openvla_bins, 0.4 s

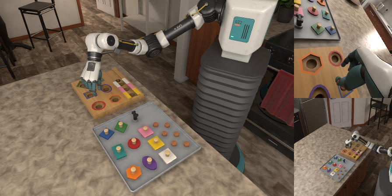R -230 -33 963, 0 77 64, -19 63 -75, 19, tips 15 23 124, 15 70 125, 7 44 70, -10 40 63, -21 39 58. Base. Camera 662, -1 -77 -64

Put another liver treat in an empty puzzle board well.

192 150 98 128 115 117 50 128 128 128 128 128 128 127 128 130 128 128 130 128 128 129 128 128 128
